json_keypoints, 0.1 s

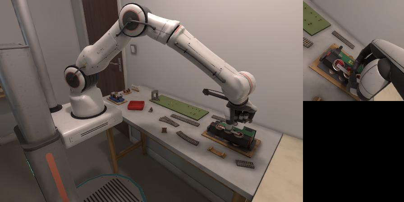R 474 -549 939, 2 0 -100, 100 5 2, 0, tips 25 51 154, 27 80 156, 9 64 89, -14 60 80, -31 59 72. Camera -232 -722 1376, 65 63 -42, 69 -72 -2
{"arm": {"points": [472.0, -549.2, 1058.8, 464.2, -550.0, 938.6, 484.2, -549.0, 939.0], "thumb": [24.5, 50.8, 154.5], "index": [26.7, 80.1, 156.5], "middle": [9.1, 63.9, 89.4], "ring": [-14.0, 60.4, 80.0], "little": [-30.9, 59.0, 72.3]}}

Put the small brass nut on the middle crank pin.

{"arm": {"points": [471.7, -549.0, 1056.7, 464.0, -549.7, 936.6, 484.0, -548.7, 936.9], "thumb": [25.6, 57.2, 151.3], "index": [27.8, 74.1, 153.3], "middle": [9.1, 63.9, 90.4], "ring": [-14.7, 60.0, 80.3], "little": [-30.1, 58.6, 72.8]}}
